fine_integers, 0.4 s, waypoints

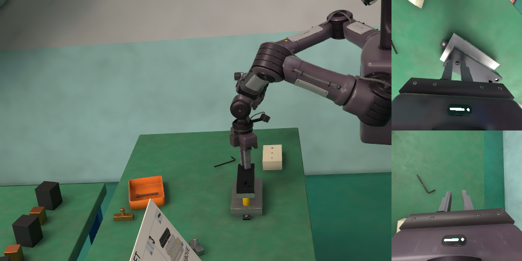R 628 -251 157, 58 -3 -81, 34 -90 28, 26. L 510 58 109, 0 0 -100, -67 74 1, 19. Base. Camera -62 1782 1053, 36 -84 -41, -93 -35 -9
62750,-25075,15710,27741,6305,8828,2559,51040,5809,10927,11314,-29276,-79,1861,0,0,0

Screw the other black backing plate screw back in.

62743,-25053,15722,27732,6308,8825,2559,50717,6846,12863,12042,-29015,-26,1461,-1,-2,1
